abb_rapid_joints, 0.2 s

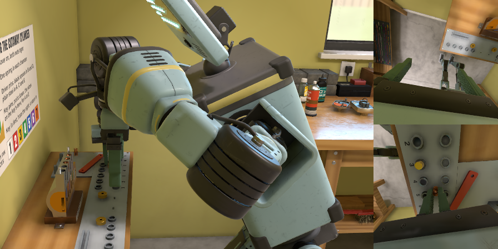R joints 121 55 -103 125 -93 82 -29, 407 -231 28, 0 -1 -100, 99 17 0, 12. L joints 156 67 -95 124 120 -107 61, 352 307 267, 1 0 -100, 0 -100 0, 110. Torso joints 409. Base. Camera 310 1020 608, -12 -93 -34, -99 11 4
T_ROB_R: MoveAbsJ [120.8,54.5,-102.5,125.5,-93.2,81.7,-28.6], vmax, fine, tool0;
T_ROB_R: g_MoveTo 12.2;
T_ROB_L: MoveAbsJ [155.8,67.0,-95.2,123.9,120.4,-106.5,60.7], vmax, fine, tool0;
T_ROB_L: g_MoveTo 110.0;
Set_torso [408.5];
Set_base [0.0,0.0,0.0];

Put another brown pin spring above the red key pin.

T_ROB_R: MoveAbsJ [122.2,54.3,-101.2,125.6,-91.2,83.3,-28.4], vmax, fine, tool0;
T_ROB_R: g_MoveTo 0.2;
Set_base [0.0,-0.1,0.0];
